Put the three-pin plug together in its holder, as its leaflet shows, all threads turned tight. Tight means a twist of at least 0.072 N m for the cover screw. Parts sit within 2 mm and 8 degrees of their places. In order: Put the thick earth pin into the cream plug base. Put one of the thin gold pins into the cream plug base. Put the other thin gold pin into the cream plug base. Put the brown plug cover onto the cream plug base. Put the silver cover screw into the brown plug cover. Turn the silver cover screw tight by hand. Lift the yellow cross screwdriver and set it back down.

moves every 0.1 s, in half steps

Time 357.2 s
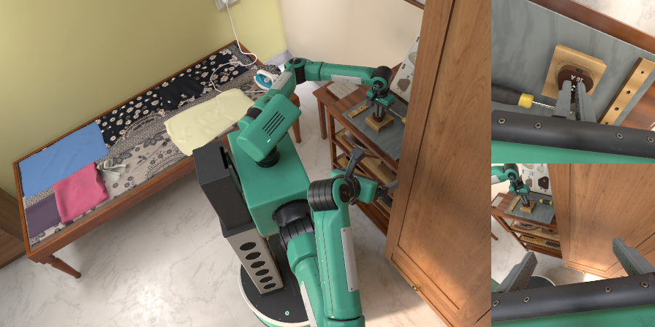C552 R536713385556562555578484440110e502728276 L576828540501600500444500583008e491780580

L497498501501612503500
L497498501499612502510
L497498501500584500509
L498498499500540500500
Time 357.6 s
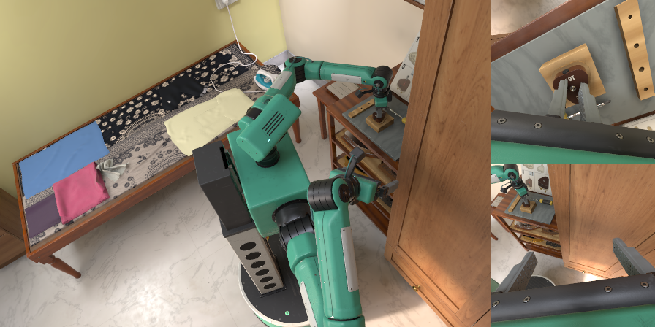C552 R536713385556562555578484440110e502728276 L575828540500600500515500599017e491778580

L498498499
hold
L497498501500472500500
L498498499500430500500
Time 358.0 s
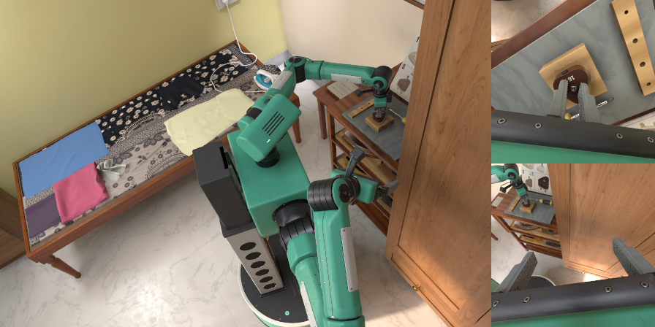C552 R536713385556562555578484440110e502728276 L575828540500600500512500599017e491778580

L498500499500402500500
L500500500501394498500
L500498500501394498500
L499498497498394499500
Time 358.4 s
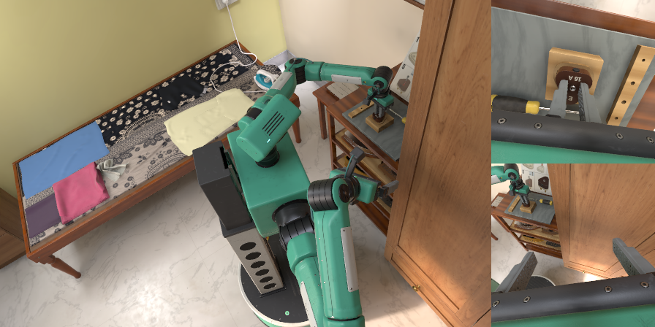C552 R536713385556562555578484440110e502728276 L576828540500600500442500581017e491780579

L498498499498394499500
L500498500500392500500
L500498500500392500500
L500498500501394498500e501504498
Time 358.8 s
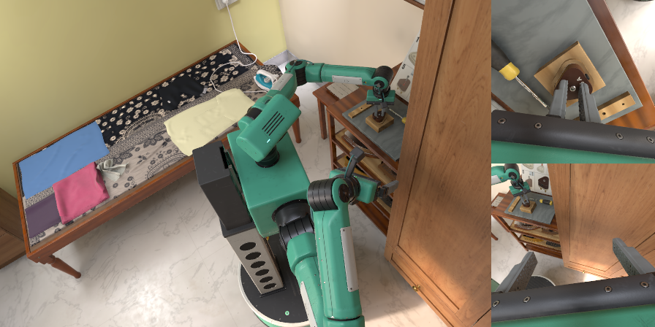C552 R536713385556562555578484440110e502728276 L576828540500600500401500517017e492782579

L497498501501394498500
L497498501499394497500
L500500500498394499500
L500498500500392500500
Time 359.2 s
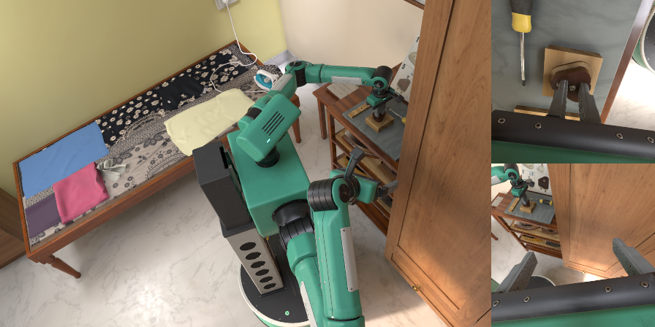C552 R536713385556562555578484440110e502728276 L576828540500600500418500443017e491784578

L499498502500392500500
L497498501501394498500
L497500501501394498500
L497498501500394500500
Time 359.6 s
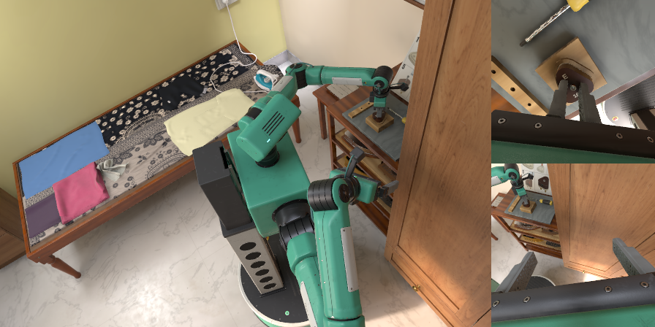C552 R536713385556562555578484440110e502727276 L576828540500600500482500402017e492786578

L497498501498394499500
L498500499499392497500
L498498499501392498500
L498498499500394500500e504506497
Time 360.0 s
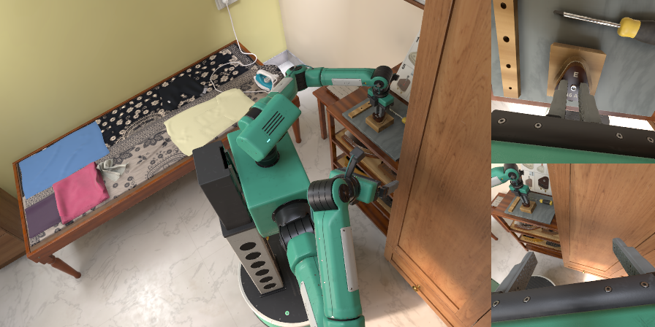C552 R536713385556562555578484440110e502727276 L576828540501600500557500418017e491789577

L497498501500394500500
L497498501500392500500
L498498499500392500500
L498498499500394500500
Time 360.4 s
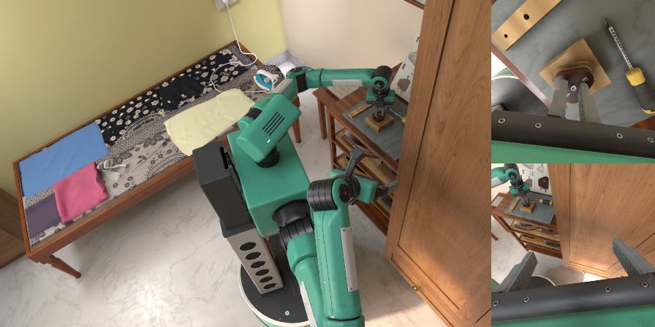C552 R536713385556562555578484440110e502728276 L576828540500600500598500482017e492791576

L497500501500394500500
L496500500501394498500
L498498499501392498500
L499498497498392499500
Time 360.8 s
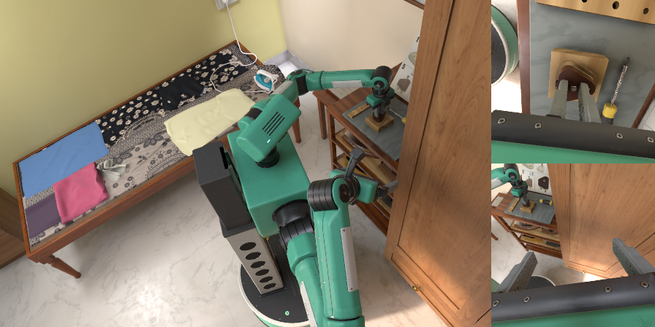C552 R536713385556562555578484440110e502728276 L576828540500600500583500556017e492794575

L498498499498420499500
L497498501500462500500
hold
hold
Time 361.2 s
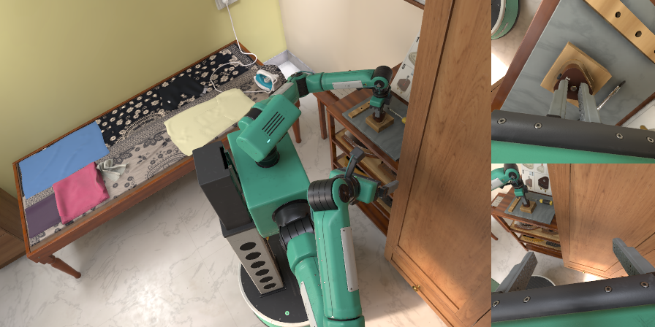C552 R536713385556562555578484440110e502728276 L576828540500600500557500582017e492796574

L498498499500500500484
hold
hold
hold
hold
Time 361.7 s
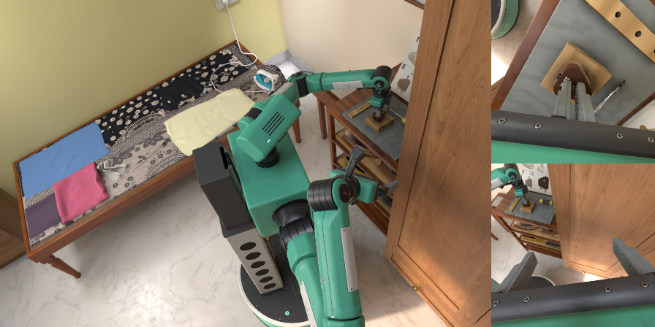C552 R536713385556562555578484440110e502728276 L576828540500600500557500582008e492796574

L498500499500528500500
L498500499500570500500
L497500501500598500500
L497500501500606500500
